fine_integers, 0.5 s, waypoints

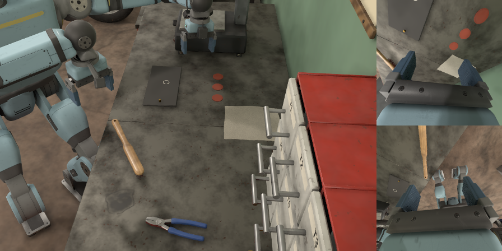R 556 68 291, 0 0 -100, 0 -100 0, 94. L 468 542 195, 8 -13 -99, 43 90 -8, 94. Camera 1359 -278 951, -55 48 -69, 65 76 1
55572,6813,29059,31416,-14,10,9400,46756,54247,19542,6563,29625,-1638,9400

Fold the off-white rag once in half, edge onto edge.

55594,6785,29078,31417,-20,6,9400,55997,54025,12834,13964,26092,-644,9400
